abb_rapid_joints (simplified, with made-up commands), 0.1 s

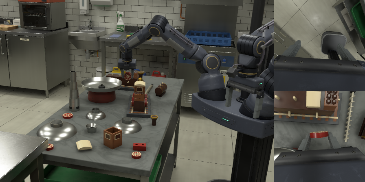R joints 22 46 -64 78 20 48 55, 262 -701 897, -22 -27 -94, -79 62 1, 51. L joints -2 11 -10 97 -19 71 -1, 421 318 1053, 0 0 -100, 0 -100 0, 110. Torso joints 516. Base. Camera 1289 960 1441, -53 -79 -31, -84 54 3
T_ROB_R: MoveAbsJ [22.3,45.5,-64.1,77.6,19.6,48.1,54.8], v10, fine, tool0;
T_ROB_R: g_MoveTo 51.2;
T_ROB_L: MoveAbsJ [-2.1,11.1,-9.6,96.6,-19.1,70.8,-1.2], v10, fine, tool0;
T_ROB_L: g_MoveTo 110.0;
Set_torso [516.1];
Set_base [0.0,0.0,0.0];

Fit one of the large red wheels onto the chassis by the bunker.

T_ROB_R: MoveAbsJ [31.4,52.3,-60.9,69.7,24.0,49.3,59.3], v400, fine, tool0;
T_ROB_R: g_MoveTo 41.5;
T_ROB_L: MoveAbsJ [-2.1,11.1,-9.6,96.7,-19.1,70.8,-1.2], v10, fine, tool0;
